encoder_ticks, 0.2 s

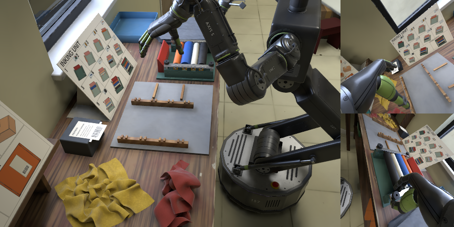R joints 125 53 -120 132 91 -41 21, 366 -102 91, 1 0 -100, 54 84 0, 31, tips 15 24 124, 24 70 125, 6 70 125, -10 40 66, -22 40 59. L joints 126 75 -76 97 83 -107 31, 400 447 329, 1 0 -100, -97 -25 -1, 96, tips 15 12 123, 21 -106 124, 4 -106 125, -13 -107 122, -28 -104 102. Torso joints 285. Base. Camera 54 1219 829, 29 -68 -67, -93 -36 -5
3468,2657,683,3551,3087,1585,2288,31,15,24,124,24,70,125,6,70,125,-10,40,66,-22,40,59,3483,2904,1187,3151,2992,831,2403,96,15,12,123,21,-106,124,4,-106,125,-13,-107,122,-28,-104,102,285,0,0,2048

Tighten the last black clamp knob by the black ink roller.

3339,2678,813,3476,3269,1521,1924,31,14,24,124,24,69,125,6,70,125,-10,40,66,-21,40,59,3483,2904,1186,3152,2992,831,2404,96,15,12,123,21,-106,124,4,-106,125,-13,-107,122,-28,-104,102,286,0,0,2048
